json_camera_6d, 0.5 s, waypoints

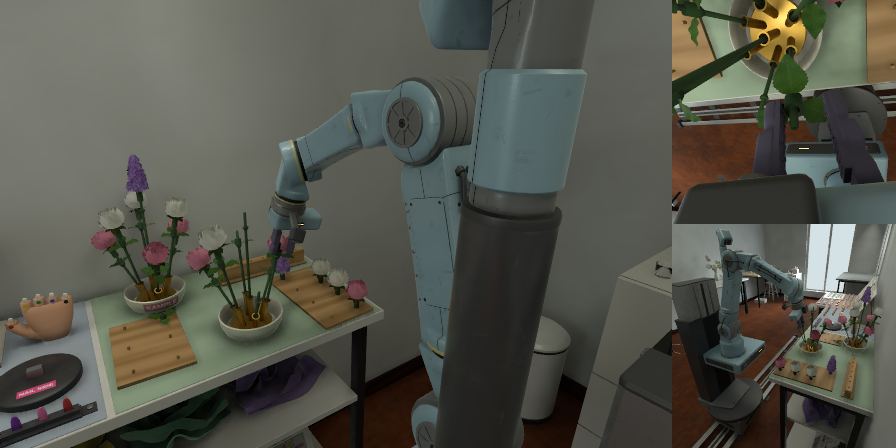R -123 49 843, -30 86 41, 81 1 58, 28. Base. Camera 534, 0 -94 -35
{"arm": {"position": [-0.123, 0.049, 0.843], "rotation": [-0.500, -0.503, 0.705, 0.813, 0.006, 0.582], "gripper": 0.028}, "base": [0.000, 0.000, 0.000]}

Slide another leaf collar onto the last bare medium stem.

{"arm": {"position": [-0.126, 0.048, 0.840], "rotation": [-0.501, -0.503, 0.704, 0.813, 0.006, 0.583], "gripper": 0.028}, "base": [0.000, 0.000, 0.000]}
